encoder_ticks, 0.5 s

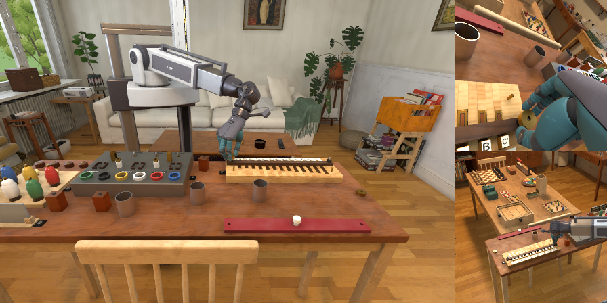R joints -32 81 103 -37 -84 97, 626 214 68, -1 0 -100, 50 -86 -1, 25, tips 16 27 122, 25 66 123, 6 68 124, -7 29 65, -17 31 57. Torso joints 706. Base. Camera 1284 -46 426, -84 31 -44, 34 94 2
1689,2972,103,1623,1096,3147,25,16,27,122,25,66,123,6,68,124,-7,29,65,-17,31,57,706,0,0,2048

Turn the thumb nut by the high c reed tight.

1787,2953,14,1869,1542,2338,35,15,22,122,24,72,122,6,73,122,-9,31,75,-18,32,68,706,0,0,2048
